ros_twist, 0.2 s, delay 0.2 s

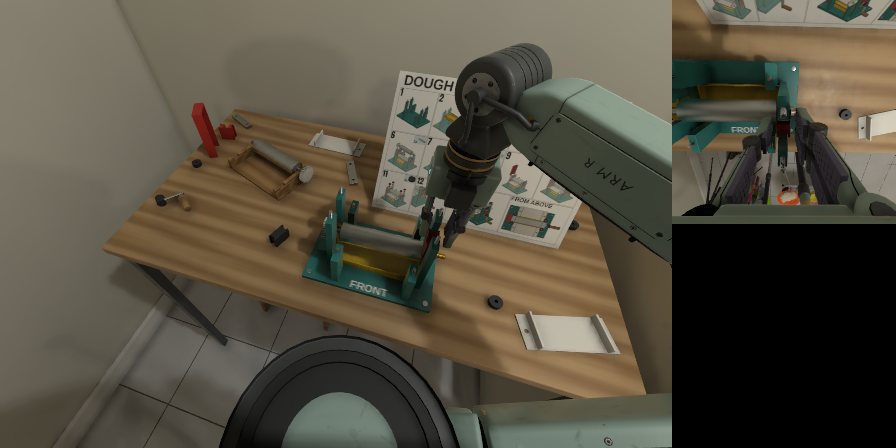R 534 -164 944, -2 0 -100, -26 -97 1, 29. Base. Head 2 52. Camera 231 2 1340, 62 2 -79, 3 -100 0

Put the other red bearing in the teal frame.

twist: {linear: {x: 0.151, y: 0.049, z: 0.120}, angular: {x: 0.01, y: -0.01, z: 0.64}}
gripper: {position: 0.042}
cmd_vel: {linear: {x: 0.000, y: 0.000}, angular: {z: 0.00}}
head: {pan: 0.00, tilt: 0.00}
